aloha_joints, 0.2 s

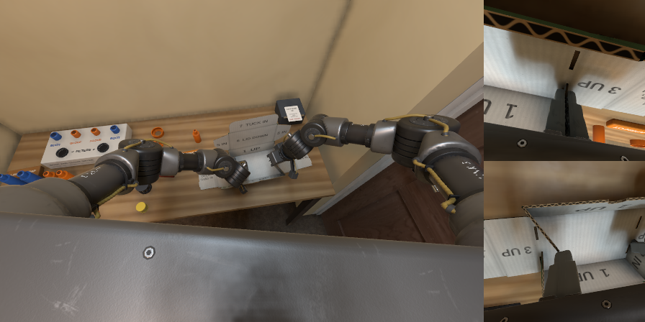R joints 61 21 -103 81 -43 -23 111, 514 -100 87, 19 25 -95, -49 86 12, 0. L joints 46 8 -100 69 -30 -67 141, 513 78 27, 56 17 -81, -30 95 0, 2. Torso joints 917. Base. Head 4 62. Camera 110 4 834, 47 3 -88, 7 -100 0
[0.800, 0.132, -1.752, 1.205, -0.526, -1.163, 2.460, 0.02, 1.072, 0.368, -1.795, 1.414, -0.744, -0.402, 1.941, 0.00, 0.917, 0.000, 0.000, 0.000, 0.071, 1.083]

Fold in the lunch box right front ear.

[0.802, 0.128, -1.769, 1.173, -0.511, -1.115, 2.449, 0.00, 1.076, 0.438, -1.792, 1.567, -0.644, -0.628, 2.003, 0.36, 0.915, 0.000, 0.000, 0.000, 0.069, 1.083]
